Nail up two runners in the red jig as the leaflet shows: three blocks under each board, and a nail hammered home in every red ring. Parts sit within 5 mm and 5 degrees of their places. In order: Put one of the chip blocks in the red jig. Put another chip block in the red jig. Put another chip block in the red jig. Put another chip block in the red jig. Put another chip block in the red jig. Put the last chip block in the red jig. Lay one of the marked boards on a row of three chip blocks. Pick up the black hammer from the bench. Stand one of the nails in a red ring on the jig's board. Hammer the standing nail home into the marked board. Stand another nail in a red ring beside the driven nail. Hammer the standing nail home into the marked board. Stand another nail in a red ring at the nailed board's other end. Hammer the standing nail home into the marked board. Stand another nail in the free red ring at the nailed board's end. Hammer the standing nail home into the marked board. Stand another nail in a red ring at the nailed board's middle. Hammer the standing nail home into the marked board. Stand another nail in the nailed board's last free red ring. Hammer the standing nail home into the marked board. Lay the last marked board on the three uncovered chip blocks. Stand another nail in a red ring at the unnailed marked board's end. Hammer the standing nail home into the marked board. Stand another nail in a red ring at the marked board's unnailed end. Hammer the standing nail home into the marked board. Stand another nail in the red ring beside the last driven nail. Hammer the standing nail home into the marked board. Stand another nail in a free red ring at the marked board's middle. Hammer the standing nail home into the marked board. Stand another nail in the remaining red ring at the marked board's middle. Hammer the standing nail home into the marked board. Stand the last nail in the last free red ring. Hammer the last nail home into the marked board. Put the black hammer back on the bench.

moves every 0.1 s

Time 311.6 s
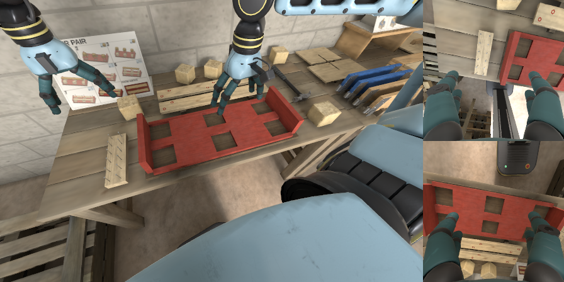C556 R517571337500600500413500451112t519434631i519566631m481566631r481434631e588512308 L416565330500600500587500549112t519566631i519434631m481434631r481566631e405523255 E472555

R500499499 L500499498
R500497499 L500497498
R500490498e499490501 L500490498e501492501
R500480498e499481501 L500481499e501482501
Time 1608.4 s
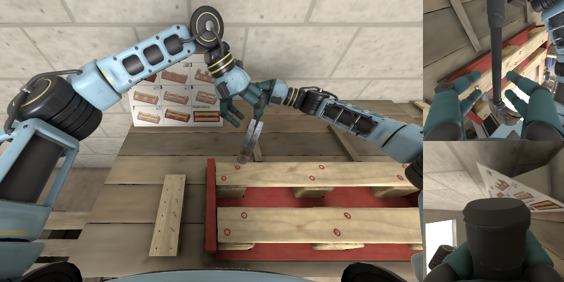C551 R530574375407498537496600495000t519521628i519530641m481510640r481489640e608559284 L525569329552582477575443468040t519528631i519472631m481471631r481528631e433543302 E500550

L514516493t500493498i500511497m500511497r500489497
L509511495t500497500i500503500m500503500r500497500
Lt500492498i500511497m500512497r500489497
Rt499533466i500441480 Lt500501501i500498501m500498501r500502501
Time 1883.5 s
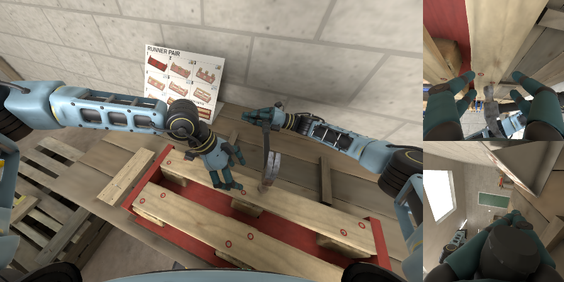C551 R534599367403495524499599515000t519527624i519539641m481510640r481483641e603570285 L516597301556582488521500598060t519538631i519462631m481462631r481538631e411536294 E500550

R512419506472499504500i500452493r500506499
R510463505482500500500i500448491m500501500r500503499
R505503503i500447489
R502510503497500498500i500445488m500494499
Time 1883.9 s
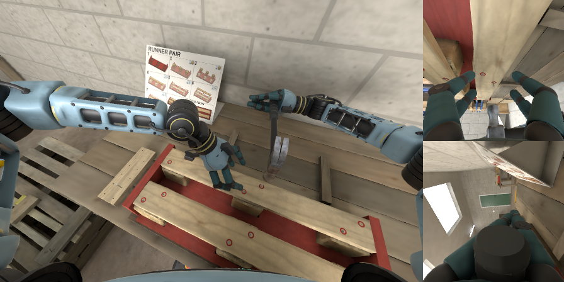C551 R539582370403499524497600493000t519525625i519536641m481516641r481490639e607560286 L516597302557582488521500598060t519538631i519462631m481462631r481538631e412536295 E500550

Ri500443486m500493499
R499497498496500499500t500531464i500442485
Ri500442484m500491499
R498495497i500442484m500490498
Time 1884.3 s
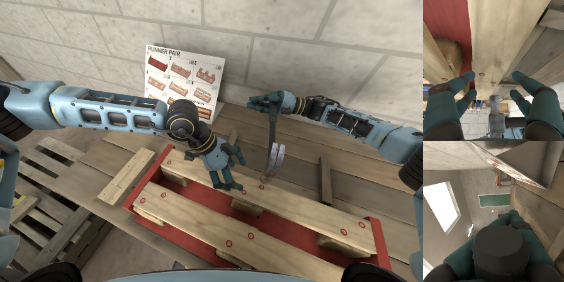C551 R539583371403499524498600495000t519524626i519534641m481518641r481490639e607561285 L516597301557582488521500598060t519538631i519462631m481462631r481538631e411536294 E500550

R496483496494500502500i500441483m500488498
R496459496489500506500i500441482m500487497
R504401503470498511500m500485497e505459498 Le499501500
R511368509455496513500i500441482m500485497e498443504
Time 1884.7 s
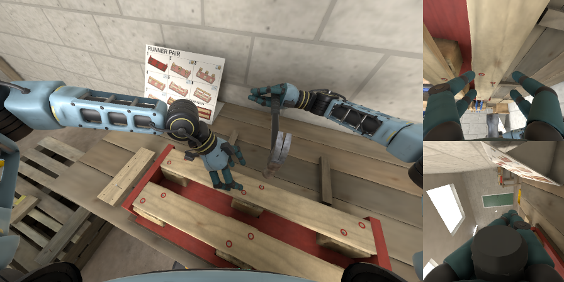C551 R538571370403495524492599487000t519523627i519533641m481514640r481490639e609556284 L516597301556582488521500598060t519538631i519462631m481462631r481538631e411536294 E500550

R504445502478498505500e500475502
R489569489517502493500e498528500
R478671480551505485500m500492498e488576503
R477681479558506484500m500503501r500502500e475586504
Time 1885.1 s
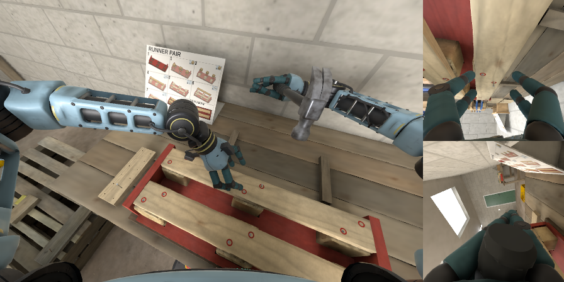C551 R537576370403495523493599491000t519523627i519533641m481503638r481489639e608558285 L516597302557582488521500598060t519538631i519462631m481462631r481538631e412536295 E500550

R491570489522503493500m500507501r500502500e492533500
R506432503476499505500e513466495
R520332514446495513500m500504500r500502500e519420497 Le499502500
R522320515441494515500r500501500e506419500
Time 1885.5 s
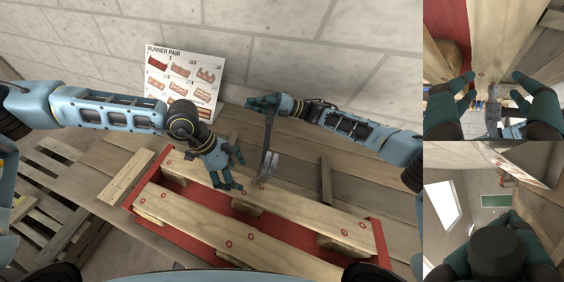C551 R536583369403495525495600499000t519523627i519532641m481517641r481489640e608558284 L516597301557582488521500598060t519538631i519462631m481462631r481538631e411536294 E500550

R508428503473497506500i500464494m500493499e502467500
R490564490518502494500i500461493m500493499e498527500
R478668481552505485500i500458492m500495499e489576502
R477679479559506484500i500453491m500496499e475586504
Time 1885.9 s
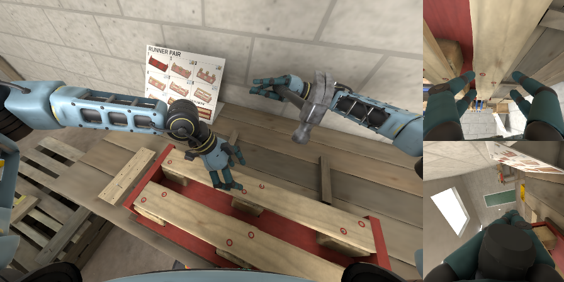C551 R537577370403495523493599491000t519525626i519535641m481512640r481489640e608558285 L516597302557582488521500598060t519538631i519462631m481462631r481538631e412536295 E500550

R491568489523504493500i500450490e493533499
R506431503477499505500t499531464i500448488e512466497
R519332514447495513500i500445487m500499500e520421496 Le499501500
R522319515442494515500i500443485e506418502
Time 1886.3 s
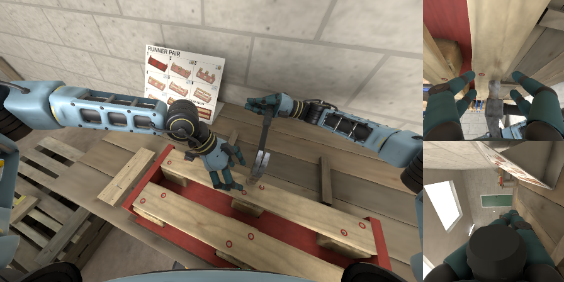C551 R537576369403495524493599491000t518524626i519534641m481521641r481489640e608558284 L516597301557582488521500598060t519538631i519462631m481462631r481538631e411536294 E500550

R508426504474498506500i500443484m500493499e502467500 Le499502500
R490563490518502494500t500532463i500442483m500494499e498527500
R478667481552505485500m500494499e488577504
R478678478558505484500i500441483e475587505
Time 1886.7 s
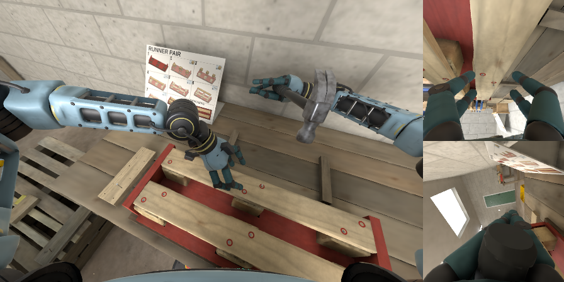C551 R537577370403496523493599490000t518524626i519534641m481513640r481489640e608558285 L516597302557582488521500598060t519538631i519462631m481462631r481538631e412536295 E500550

R491568488523503493500i500441482e492533500
R506432503478499505500e512467497
R519333515449497513500r500505499e520422495 Le499502500
R521320516444496515500r500503499e508420499
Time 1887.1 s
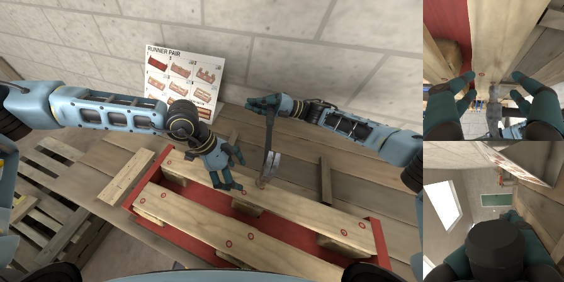C551 R537576369403495523493599490000t518523627i519532641m481520641r481489640e608558284 L516597301557582488521500598060t519538631i519462631m481462631r481538631e411536294 E500550

R508426504475498506500i500466495e503468499
R491563489519502493500i500464494m500492499e499527499
R479667481552505485500i500460493m500496500e488576503
R477678478558506484500i500455492r500502500e476586505
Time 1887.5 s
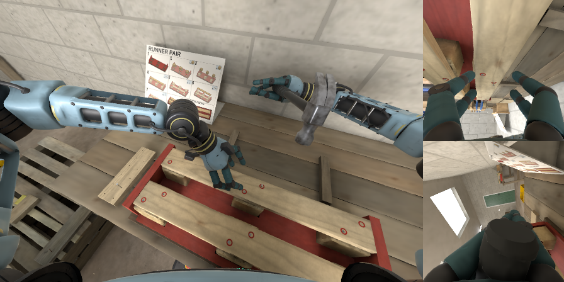C551 R537577369403496523494599491000t518526625i519537641m481510640r481490639e608558285 L516597302557582488521500598060t519538631i519462631m481462631r481538631e412536295 E500550

R490568488523503493500t501530464i500452491r500500501e492533501
R506432503478499505500i500449490e512467497
R520332515447496513500i500446488m500500499e519421496 Le499501500
R522319516442495515500i500444487m500501500e507418500
